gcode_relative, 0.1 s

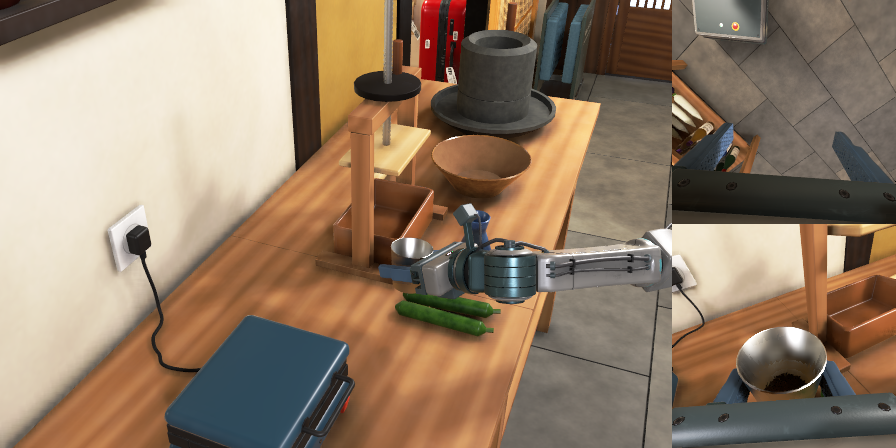R 665 -517 119, 41 -84 -36, -91 -41 -10, 61. L 450 379 386, 0 0 -100, 0 100 0, 110. Camera 1072 310 789, -28 -79 -54, -94 35 -2

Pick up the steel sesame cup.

T1 G91 G1 X-11.5 Y-3.9 Z4.8 A2.1 B-2.6 C-0.6 S51.4
